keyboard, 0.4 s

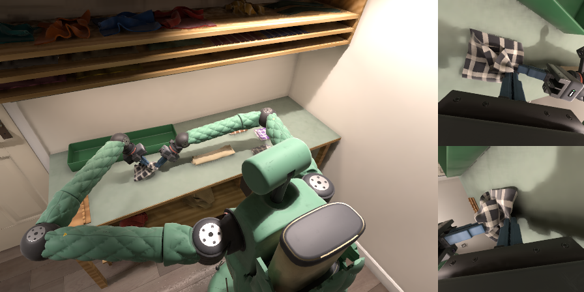R -305 1008 920, -69 64 -34, 57 77 27, 2. L -358 962 893, 40 89 20, 80 -45 39, 2. Base. Camera 1045, 3 68 74, 100 -4 0

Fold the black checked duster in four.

R> d13 f11 s2 j1 x1 L> d13 f6 s2 k1 x2
